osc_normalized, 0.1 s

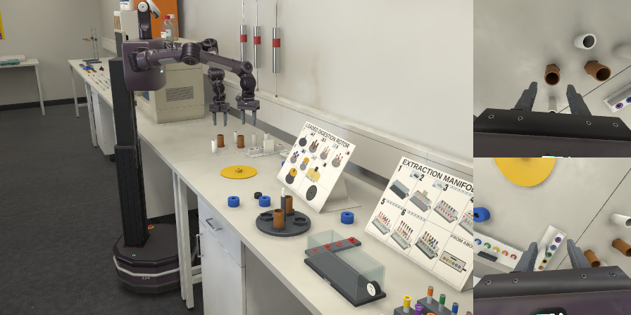R 633 -227 198, 0 0 -100, -90 44 0, 52. L 453 -12 138, 0 0 -100, 96 -27 0, 52. Base. Camera 796 -2598 810, -9 94 -32, 100 9 -2

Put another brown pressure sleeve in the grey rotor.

[0.002, 0.001, -0.002, 0.000, 0.000, 0.000, 0.06, 0.001, -0.009, -0.065, 0.000, 0.000, 0.000, -0.13, 0.000, 0.000, 0.000]
